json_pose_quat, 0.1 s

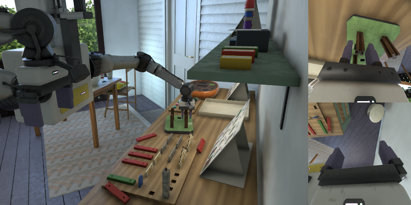R 312 -413 501, 0 0 -100, 0 -100 0, 94. L 474 561 102, 0 -1 -100, -99 -16 0, 36. Base. Camera 664 -821 690, -26 91 -34, 96 27 -2
{"right": {"position": [0.312, -0.413, 0.501], "rotation": [0.000, 1.000, 0.000, 0.000], "gripper": 0.094}, "left": {"position": [0.474, 0.561, 0.102], "rotation": [0.003, 0.763, -0.647, 0.001], "gripper": 0.036}, "base": [0.000, 0.000, 0.000]}

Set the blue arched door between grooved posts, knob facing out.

{"left": {"position": [0.474, 0.561, 0.111]}}
